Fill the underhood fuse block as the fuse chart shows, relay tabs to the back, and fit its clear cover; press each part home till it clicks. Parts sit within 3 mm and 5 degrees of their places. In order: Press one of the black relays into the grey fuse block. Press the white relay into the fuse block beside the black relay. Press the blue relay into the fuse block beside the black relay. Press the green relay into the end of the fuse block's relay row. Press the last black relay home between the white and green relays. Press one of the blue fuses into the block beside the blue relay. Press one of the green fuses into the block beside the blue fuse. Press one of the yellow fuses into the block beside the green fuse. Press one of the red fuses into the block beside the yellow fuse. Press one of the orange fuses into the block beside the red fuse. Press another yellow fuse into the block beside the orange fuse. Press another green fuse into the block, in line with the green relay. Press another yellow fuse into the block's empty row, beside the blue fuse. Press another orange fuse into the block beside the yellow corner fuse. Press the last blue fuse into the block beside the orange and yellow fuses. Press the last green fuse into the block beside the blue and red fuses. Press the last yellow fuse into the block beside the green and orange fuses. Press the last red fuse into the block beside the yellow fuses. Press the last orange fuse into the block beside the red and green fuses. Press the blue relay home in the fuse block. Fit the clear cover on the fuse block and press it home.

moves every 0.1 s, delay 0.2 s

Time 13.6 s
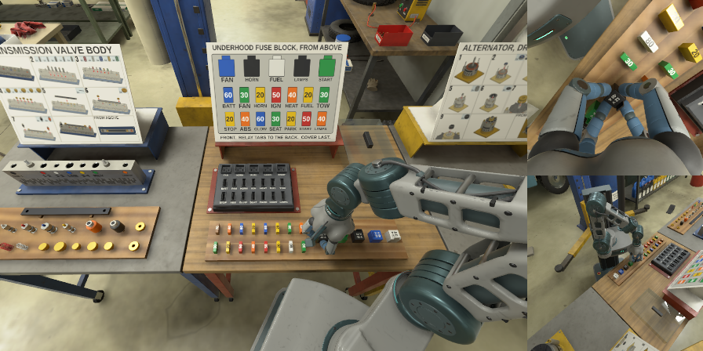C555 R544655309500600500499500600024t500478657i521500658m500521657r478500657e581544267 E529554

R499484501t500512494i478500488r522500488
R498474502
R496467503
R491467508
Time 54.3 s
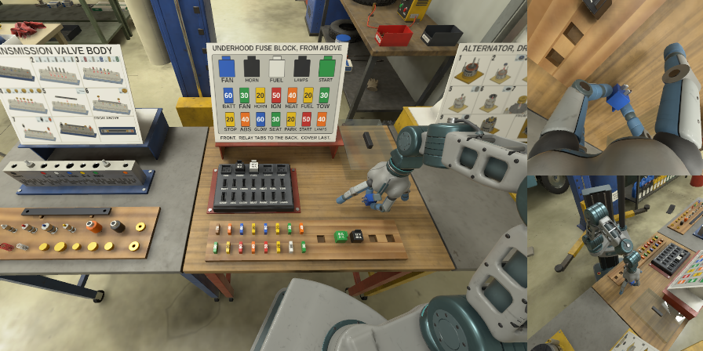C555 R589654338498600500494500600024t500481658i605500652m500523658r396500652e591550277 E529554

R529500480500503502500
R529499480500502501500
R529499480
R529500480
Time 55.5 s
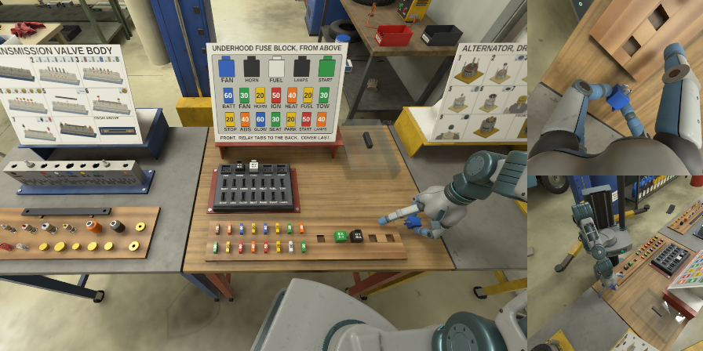C555 R616656319494600500500500600024t500480658i605500652m500523658r396500652e601548264 E529554

R497505499
R495511499
R494514499
R494513500
R493508500
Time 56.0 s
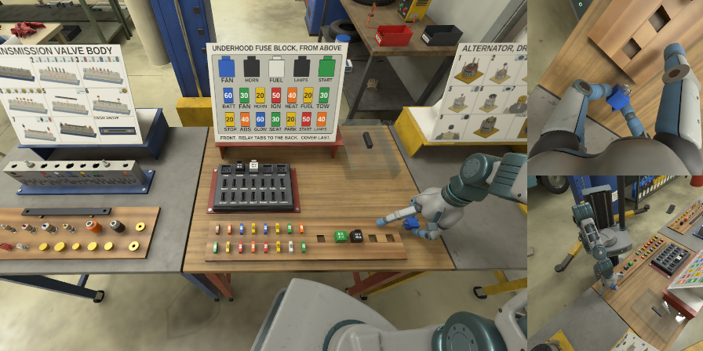C555 R615658319494600500500500600024t500480658i605500652m500523658r396500652e601549265 E529554

R493503500
R495499500
R497496500
R496495500
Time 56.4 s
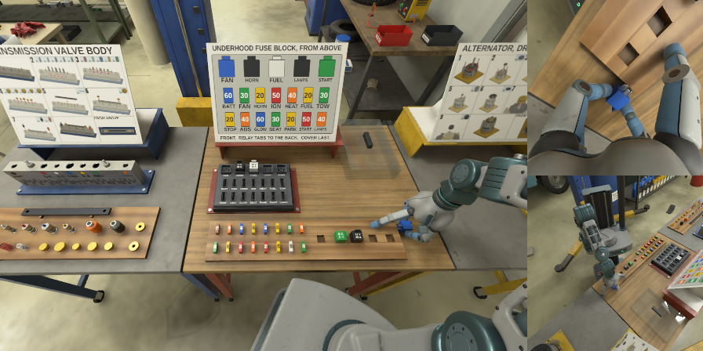C555 R612662319494600500500500600024t500480658i605500652m500523658r396500652e601549266 E529554

R496494499
R497493500
R497493500
R495494500
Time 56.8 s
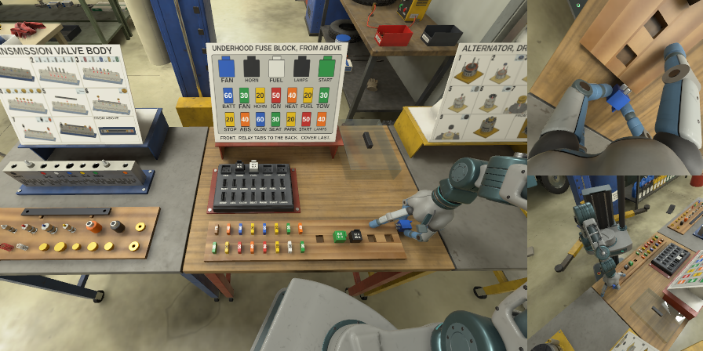C555 R611660319494600500500500600024t500480658i605500652m500523658r396500652e600549265 E529554

R494495500500500499500
R494496500500500498500
R494497500500500498500
R493497500500500498500
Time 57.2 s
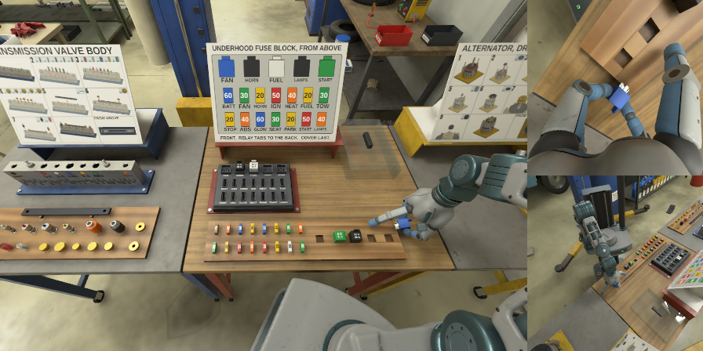C555 R609657319495600500500500600023t500480658i605500652m500523658r396500652e599548264 E529554

R492498500500500498500
R492498500500500498500
R494498500500500498500
R493498500
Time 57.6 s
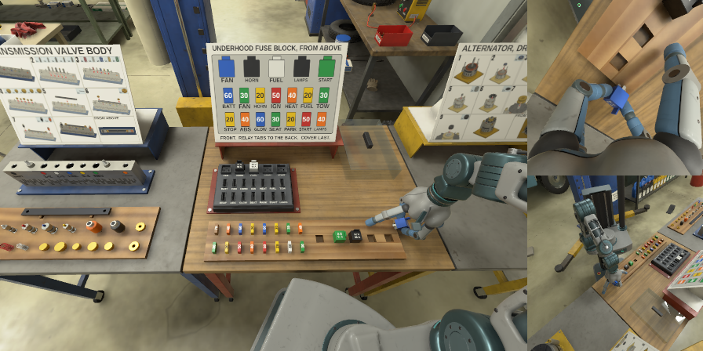C555 R606656319498600500500500600022t500480658i605500652m500522658r396500652e597547262 E529554

R492499500
R498497500
R505494500
R506488500
